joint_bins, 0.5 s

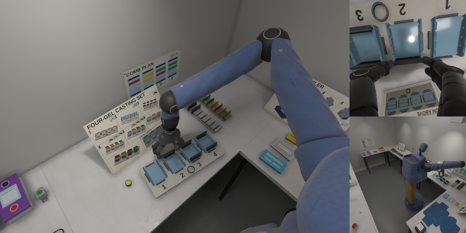R joints 101 33 -121 117 -64 -2 90, 646 -144 67, -1 0 -100, 16 99 0, 75, tips 0 -46 177, 15 45 179, -15 57 178. Torso joints 732. Base. Camera 196 169 1001, 51 -38 -77, -55 -83 5

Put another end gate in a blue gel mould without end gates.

127 128 128 128 128 127 128 100 128 128 128 128 128 128 128 128 128 128 128 128 128
